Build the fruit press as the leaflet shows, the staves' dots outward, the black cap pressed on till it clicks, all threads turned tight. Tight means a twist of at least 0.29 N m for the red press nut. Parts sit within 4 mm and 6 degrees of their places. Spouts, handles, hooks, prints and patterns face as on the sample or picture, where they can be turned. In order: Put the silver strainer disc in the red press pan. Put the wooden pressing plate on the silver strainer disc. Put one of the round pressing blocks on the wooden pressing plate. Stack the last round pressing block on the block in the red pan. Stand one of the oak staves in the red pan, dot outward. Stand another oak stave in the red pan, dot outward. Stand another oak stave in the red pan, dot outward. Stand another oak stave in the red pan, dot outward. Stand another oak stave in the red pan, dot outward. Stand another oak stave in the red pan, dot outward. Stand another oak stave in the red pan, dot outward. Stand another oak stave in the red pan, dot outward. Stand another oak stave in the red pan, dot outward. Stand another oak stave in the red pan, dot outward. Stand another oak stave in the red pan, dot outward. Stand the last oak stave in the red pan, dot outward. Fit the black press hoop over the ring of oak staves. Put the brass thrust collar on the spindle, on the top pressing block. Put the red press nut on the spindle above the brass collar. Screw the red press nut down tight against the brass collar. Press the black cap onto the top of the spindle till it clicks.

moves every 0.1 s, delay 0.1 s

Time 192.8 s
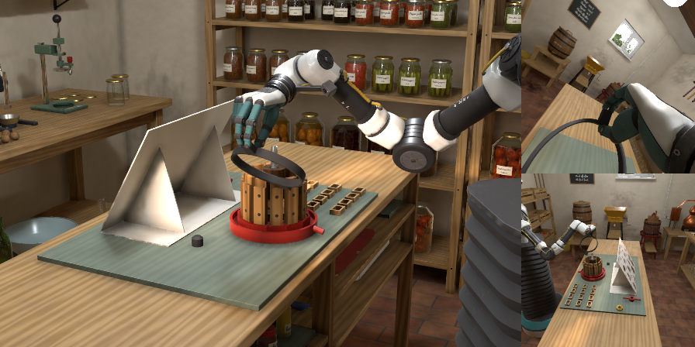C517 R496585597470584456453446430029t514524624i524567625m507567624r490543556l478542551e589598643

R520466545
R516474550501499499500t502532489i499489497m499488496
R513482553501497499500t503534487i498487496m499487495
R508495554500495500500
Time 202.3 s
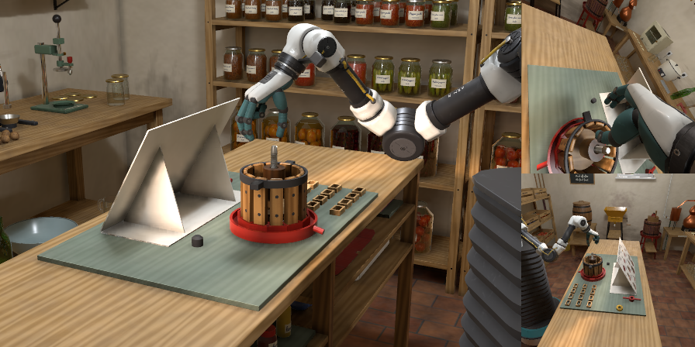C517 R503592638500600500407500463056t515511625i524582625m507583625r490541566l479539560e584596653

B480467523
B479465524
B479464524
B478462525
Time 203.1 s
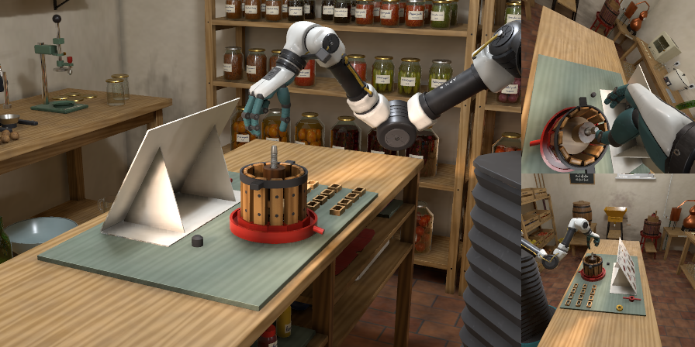C517 R505592650500600500413500450056t515511625i524582625m507583625r490541566l479539560e583596676

B476458528
B476458528
B476459528
B475458529
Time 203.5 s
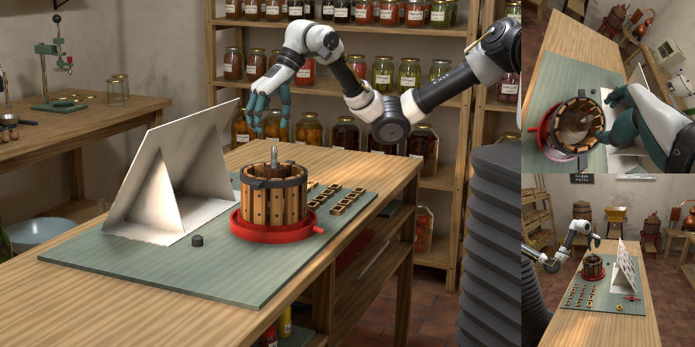C517 R506592658500600500418500443056t515511625i524582625m507583625r490541566l479539560e581596690

B475458528
B475458528
B476460527
B477461526
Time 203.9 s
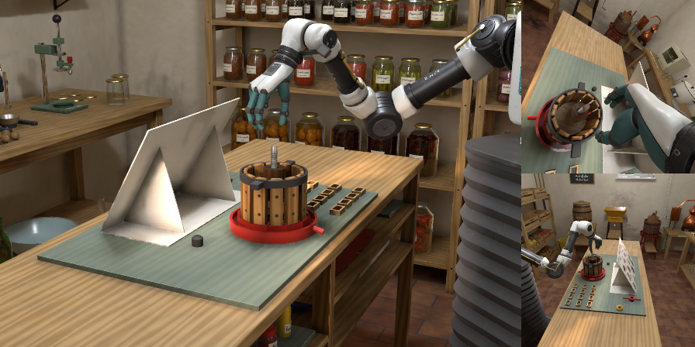C517 R506592665500600500423500436056t515511625i524582625m507583625r490541566l479539560e578596704

B477461526
B478463525
B479464525
B480466523
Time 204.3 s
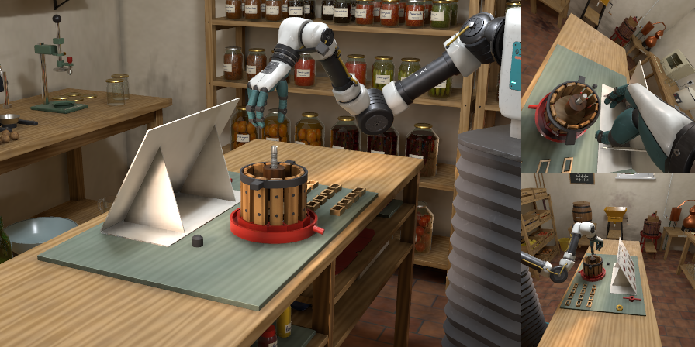C517 R506592672500600500428500431056t515511625i524582625m507583625r490541566l479539560e575596716

B481467522
B482469521
B482470520
B483473518
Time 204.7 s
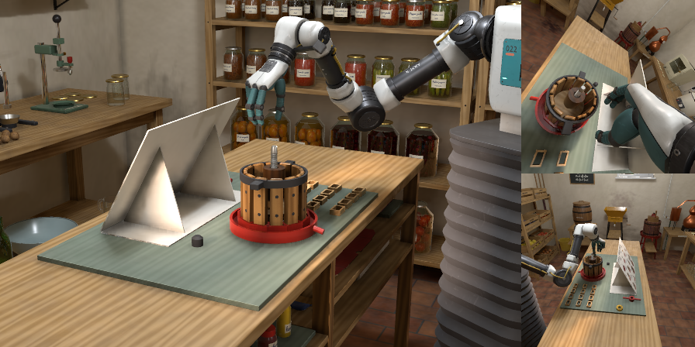C517 R505592677500600500433500426056t515511625i524582625m507583625r490541566l479539560e571596726

B485476517
B487478515
B488480514
B489482512
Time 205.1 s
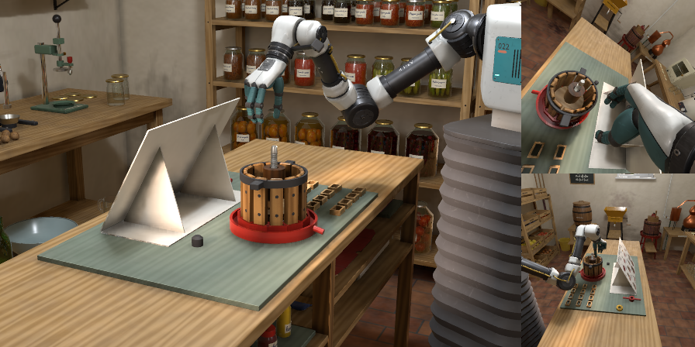C517 R504592682500600500436500423056t515511625i524582625m507583625r490541566l479539560e567596734

B491485510
B492487508
B494490507
B495492506
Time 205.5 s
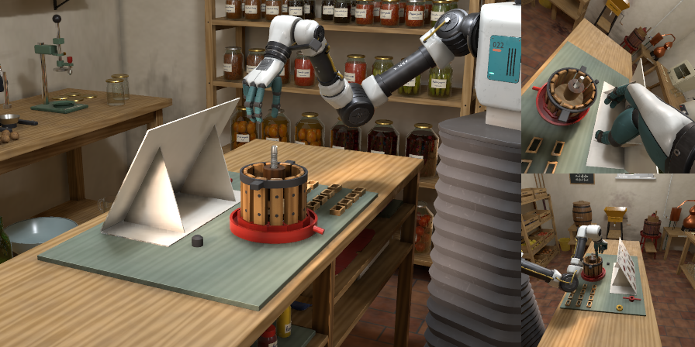C517 R503592684500600500439500421056t515511625i524582625m507583625r490541566l479539560e565596739

B497495504
hold
hold
hold
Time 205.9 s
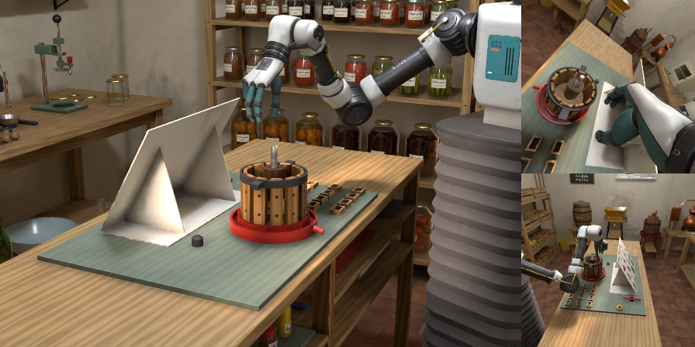C517 R503592685500600500439500420056t515511625i524582625m507583625r490541566l479539560e564596740

R501500499
R501507501e499507504
R501516501e499516504
R501522500e498523504
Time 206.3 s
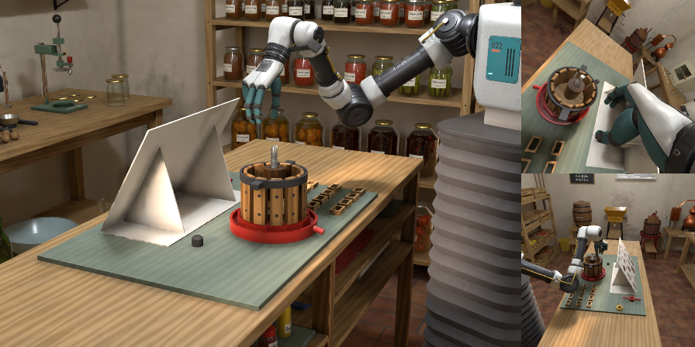C517 R503594685500600500439500420056t515511625i524582625m507583625r490541566l479539560e564597740

R501518499e497521503
R502511499e497515503
hold
R502497500
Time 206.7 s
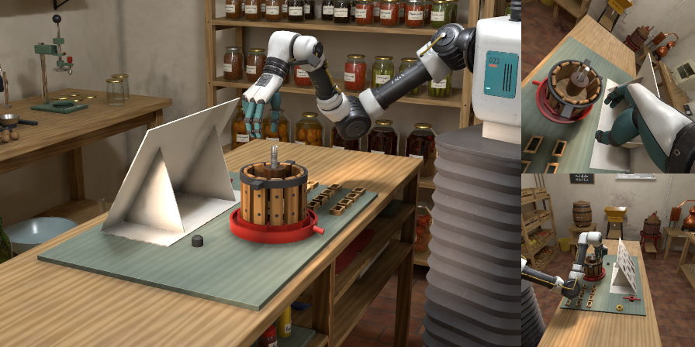C517 R503602685500600500439500420056t515511625i524582625m507583625r490541566l479539560e564606741

hold
hold
hold
R501503505500504500500
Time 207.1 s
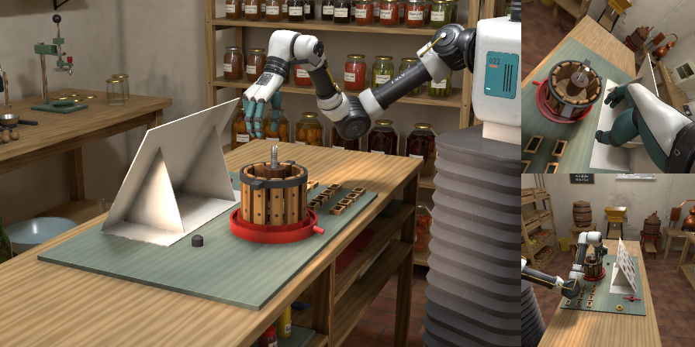C517 R503601685500600500439500420056t515511625i524582625m507583625r490541566l479539560e563606741

R501507513500510501500
R501513526500518501500
R501519536500526501500
R500523544500531501500
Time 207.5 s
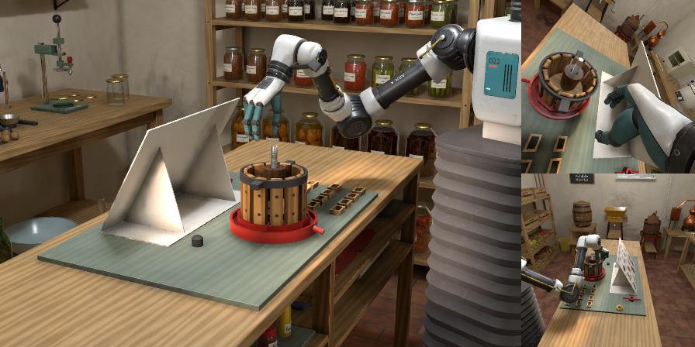C517 R503606692500600500427500432056t515511625i524582625m507583625r490541566l479539560e566607749

R499525545500533502500
R497524546501533502500
R496523546501533501500
R493522548501533501500
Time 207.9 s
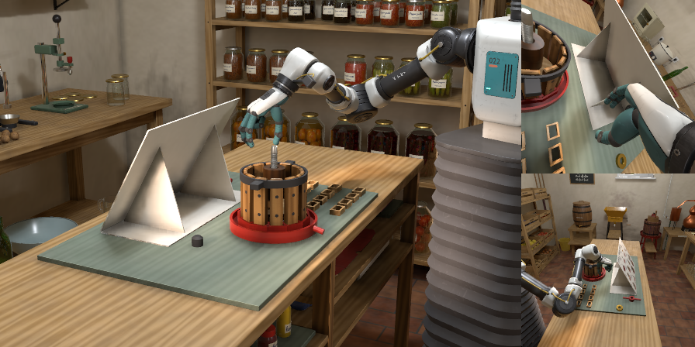C517 R502616710498600501404498471056t515511625i524582625m507583625r490541566l479539560e573602772

R491522548501533500500
R490522549500533500500
R490521550500534500500
R490520550500533500500
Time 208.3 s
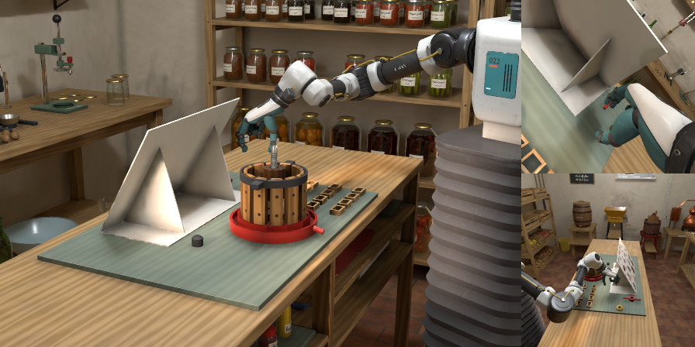C517 R498625730498600503401498516056t515511625i524582625m507583625r490541566l479539560e576589786

R491521550500533500500
R493522548500532501500
R495523543499530501500
R498519531499523501500
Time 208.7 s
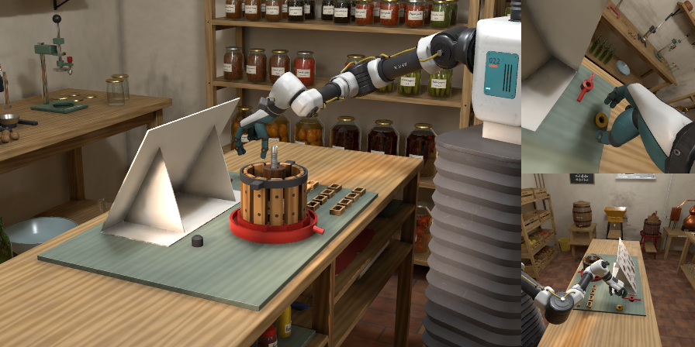C517 R494634750499600502418498557056t515511625i524582625m507583625r490541566l479539560e577586788

R499512518499516501500
R501505507
hold
hold
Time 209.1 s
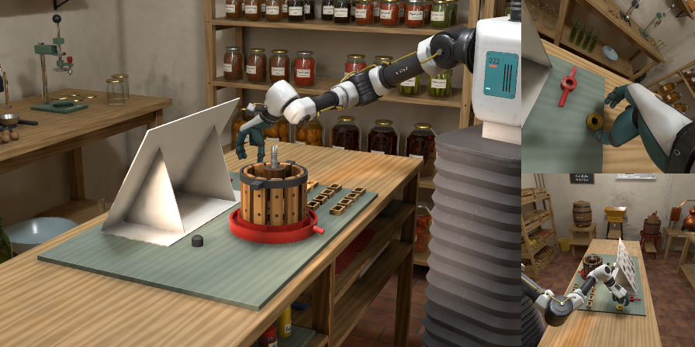C517 R493639757499600501430498572056t515511625i524582625m507583625r490541566l479539560e579593786

R501498499500500500500
hold
R500501499
R500505499
R500512499
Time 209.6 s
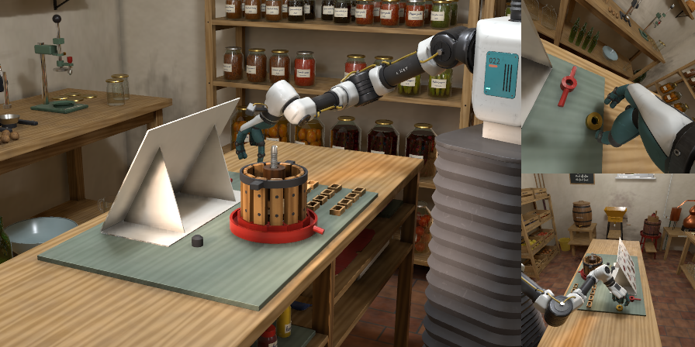C517 R493640757499600501430498572056t515511625i524582625m507583625r490541566l479539560e579593786

R501519499
R501522499
R501520499
R501515499t500513500i500488500m500488500
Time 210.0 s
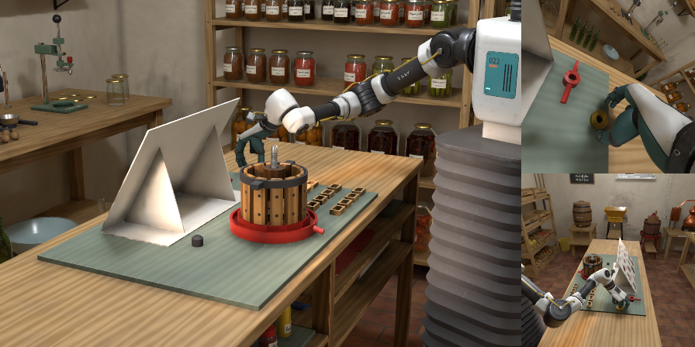C517 R493647757499600501430499572056t515511625i524582625m507583625r490541566l479539560e581601781

R501510499
R501504500500501500500t500503500i500496500m500496500
Rt501505499i499499500m500499499l500500499
Rt501510498i499497500m500497499r500500497l500500497
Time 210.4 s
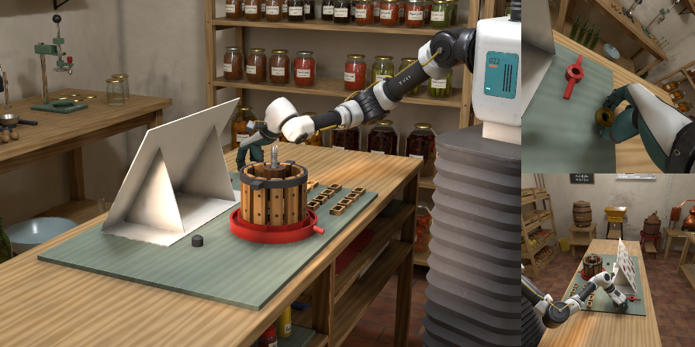C517 R493651756499600501430498572038t515521625i524573625m507573626r490541566l479539560e583606779

Rt501515497i499493499m499493498l501500497
Rr500500497
Rt501514497i500493498m500493498r500500497l501501498
R500496499l501501498
